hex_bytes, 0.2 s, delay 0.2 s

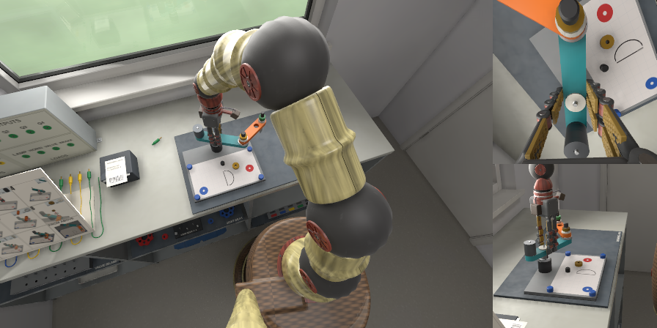R -113 760 493, -1 100 -1, -18 -1 -98, 39. Camera 875, 0 90 44, 100 0 0

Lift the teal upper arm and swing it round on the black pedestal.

7FF8038117FE802800C75
